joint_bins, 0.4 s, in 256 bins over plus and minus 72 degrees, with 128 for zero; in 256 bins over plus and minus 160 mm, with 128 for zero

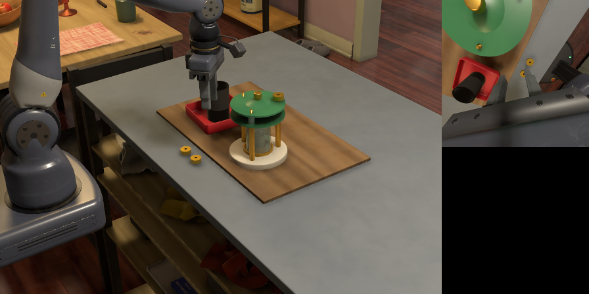R joints 8 22 94 0 64 42, 455 -56 147, 0 -1 -100, -76 -65 1, 36. Torso joints 528. Base. Camera -214 -1224 842, 44 73 -52, 85 -53 -4

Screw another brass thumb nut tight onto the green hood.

124 127 141 128 116 103 84 128 128 128 128
